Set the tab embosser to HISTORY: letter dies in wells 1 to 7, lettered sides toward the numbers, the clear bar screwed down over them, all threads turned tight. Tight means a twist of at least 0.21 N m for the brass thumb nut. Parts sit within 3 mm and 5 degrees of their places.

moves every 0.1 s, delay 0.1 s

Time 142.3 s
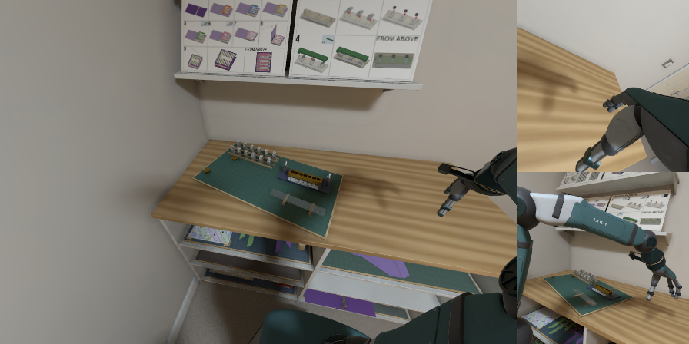C541 R641603333499600501576500565096t515488623i521606624m504606625e556535254 E515541

hold
Rm500498500
Ri498500500m500481499
Ri496500500m500456485
Ri495500500m501444462
Ri496500500m502456456
Rm502480467
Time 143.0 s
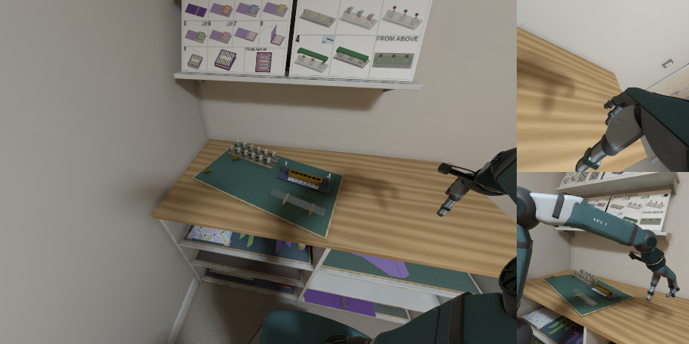C541 R641603333499600501576500565074t515488623i517605624m505549593e556535254 E515541

hold
Rm501498493
Rm500500495
R500498500
R500494500e500494500
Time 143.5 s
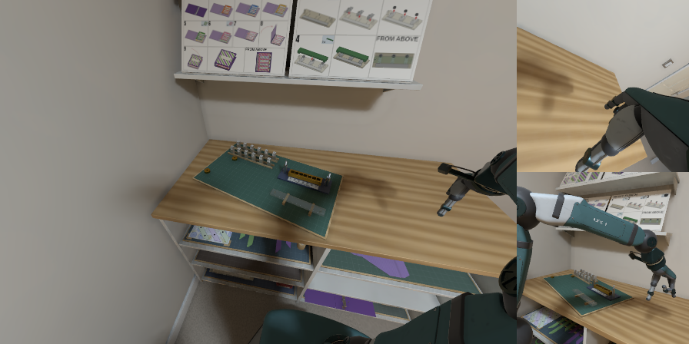C541 R641602333499600501576500565072t515488623i516605624m506544575e556535254 E515541

R500489500e500488500
R500483500e500482500
R500479500e500480500
R500473500e499478499
R500474500e500478500
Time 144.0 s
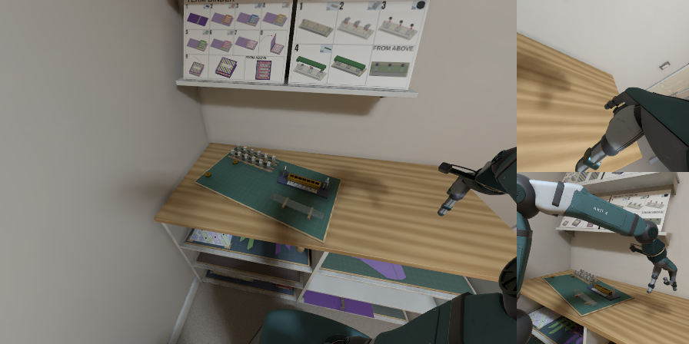C541 R641602333499600501576500565072t515488623i516605624m506544574e556536254 E515541

R500476500e500478500
R500478500e500478500
R500478500e500478500
R500480500e500478500
R500480500e500478500
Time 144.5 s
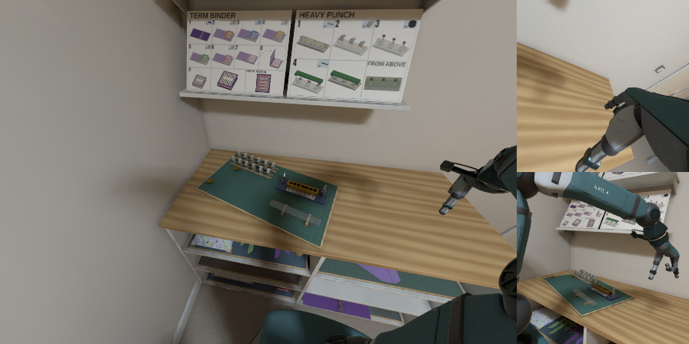C541 R641601333499600501576500565072t515488623i516605624m506544574e556535254 E515541

R500479500e500478500
R500478500e500478500
R500478500e500478500
R500477500e500478500
R500478500e500478500
